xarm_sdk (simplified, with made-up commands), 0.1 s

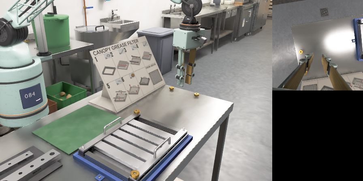R 874 370 987, -1 -1 -100, -29 -96 1, 40. Base. Camera 1357 -640 1422, -56 73 -41, 79 61 0
arm.set_servo_cartesian([874.0, 370.4, 987.5, 179.2, 0.3, -16.9])
arm.set_gripper_position(195)
base.move(0.0, 0.0, 0.0)

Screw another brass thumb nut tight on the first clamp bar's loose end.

arm.set_servo_cartesian([886.0, 423.2, 986.2, 180.1, -0.2, 3.8])
base.move(0.0, 0.1, 0.0)
